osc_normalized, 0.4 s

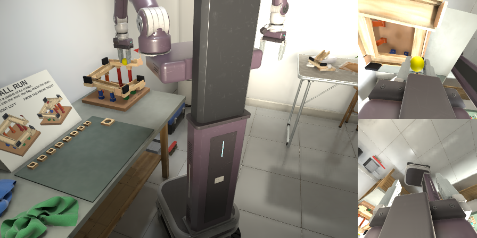R 89 -435 306, 0 0 -100, -93 -36 0, 94. L 483 232 246, 0 1 -100, -70 -71 -1, 36. Base. Camera -884 481 690, 79 -33 -52, -39 -92 0

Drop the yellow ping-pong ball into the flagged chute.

[0.000, 0.000, 0.000, 0.000, 0.000, 0.000, -1.00, 0.398, -0.291, 0.201, 0.000, 0.000, 0.000, 0.28, 0.000, 0.000, 0.000]
